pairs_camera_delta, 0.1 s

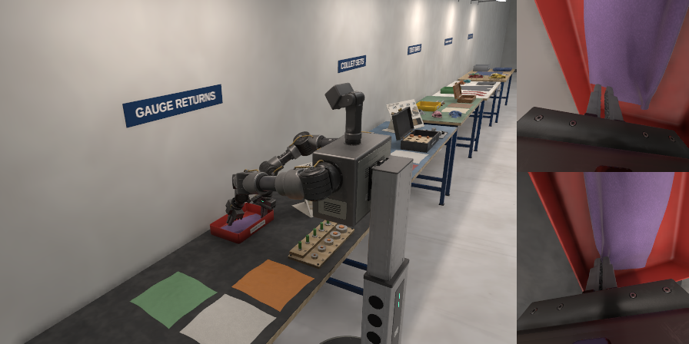R 29 247 2095, -9 90 43, -81 -32 50, 2. L -154 269 2009, -34 77 54, 47 63 -61, 8. Base. Camera 985, -5 -94 -34

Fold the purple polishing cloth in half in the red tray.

R: position x=+0 y=+0 z=+0 grip=+1 | L: position x=-1 y=-1 z=+4 rotation rx=-2.5 ry=+7.5 rz=+6.1 grip=+4 | base forward=+0 left=+0 turn_left=+0.0
